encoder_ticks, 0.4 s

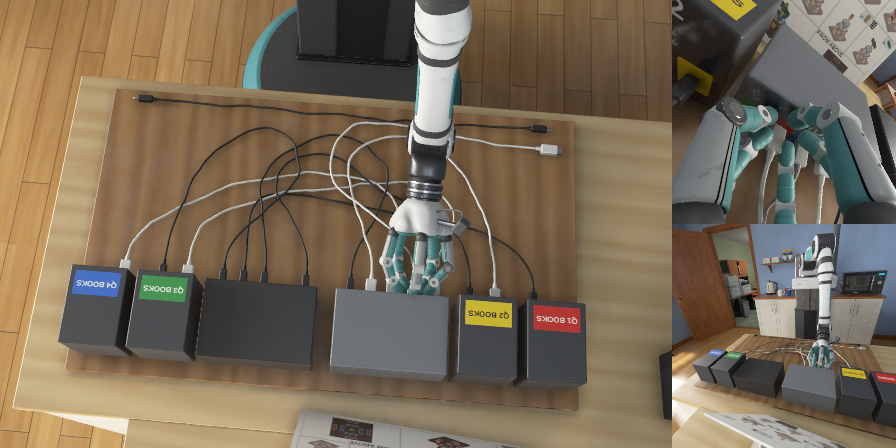R joints -19 77 92 24 -55 102, 733 141 71, 91 -4 -42, -16 -95 -26, 28, tips 0 -24 146, 18 -6 145, 14 19 146, -9 16 144, -15 -11 144. Torso joints 852. Base. Camera 1075 31 1412, -31 -2 -95, -7 100 0
1836,2919,3097,2316,1422,3207,28,0,-24,146,18,-6,145,14,19,146,-9,16,144,-15,-11,144,852,0,0,2048

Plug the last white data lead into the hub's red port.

1833,2918,3108,2319,1408,3212,48,0,-37,147,42,-14,147,20,27,146,-32,-1,133,-27,20,134,852,0,0,2048
